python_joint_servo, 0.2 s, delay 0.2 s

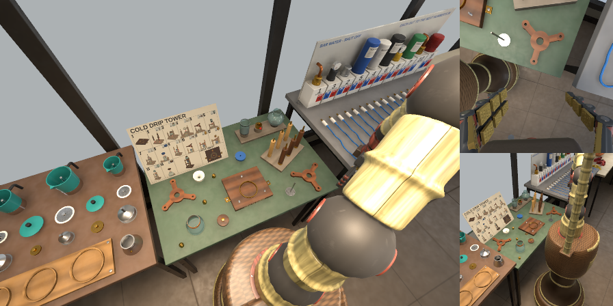R joints 66 9 28 105 -1 37 -86, 230 -448 203, -1 0 -100, 35 -94 0, 114. Torso joints 241. Base. Head -23 55. Camera 41 158 962, 53 -22 -82, -39 -92 0
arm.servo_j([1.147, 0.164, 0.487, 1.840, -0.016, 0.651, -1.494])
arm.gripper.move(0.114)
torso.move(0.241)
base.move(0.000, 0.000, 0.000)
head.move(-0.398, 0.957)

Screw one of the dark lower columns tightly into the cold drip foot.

arm.servo_j([0.954, 0.157, 0.473, 1.826, 0.000, 0.683, -1.636])
arm.gripper.move(0.060)
